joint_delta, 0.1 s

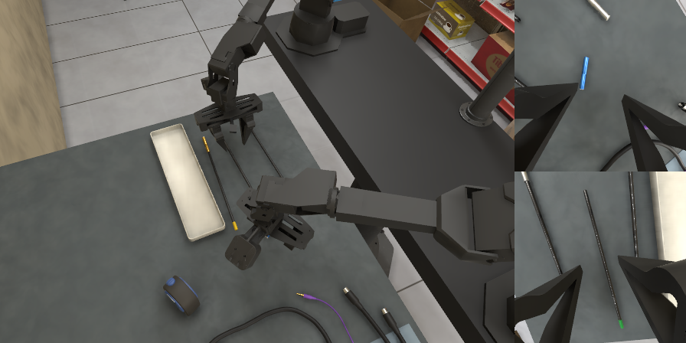R joints 37 34 79 12 62 119, 451 -131 59, -2 21 -98, 100 6 -1, 45. L joints 39 46 57 9 85 66, 446 118 57, -20 -3 -98, -47 88 7, 55. Camera 632 362 737, -25 -49 -84, -92 39 4

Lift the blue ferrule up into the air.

R493506514506482478484 L507526468500501525473
